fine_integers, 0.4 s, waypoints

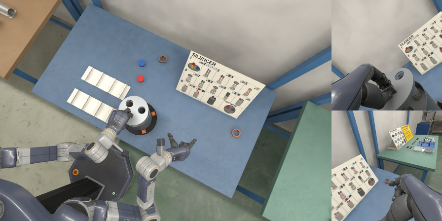R 517 -431 337, 62 17 -76, 26 -97 0, 72, tips 15 -12 123, 15 106 124, 7 44 74, -10 40 66, -21 39 60. L 495 -163 302, 42 1 -91, -91 -1 -42, 0, tips 15 -41 123, 24 -53 125, 6 -54 125, -10 -43 56, -22 -42 51. Base. Camera 441 -379 1260, 16 8 -98, 46 -89 1
51748,-43057,33686,-28454,-3788,-10394,7224,1455,-1249,12280,1467,10571,12361,667,4378,7436,-954,3984,6580,-2104,3946,5980,49490,-16317,30203,-19907,19679,-4267,0,1453,-4054,12322,2366,-5288,12532,561,-5390,12504,-1005,-4309,5575,-2193,-4175,5106,0,0,0

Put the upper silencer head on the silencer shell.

51753,-43041,33698,-28454,-3789,-10396,7222,1417,-1249,12318,1470,10584,12372,668,4379,7447,-958,3977,6567,-2134,3946,5935,49348,-16211,29016,-20235,19306,-4212,0,2143,-7589,10235,1816,-3110,11349,472,-3337,11219,-1014,-4328,5532,-2154,-4179,5121,2,-4,2
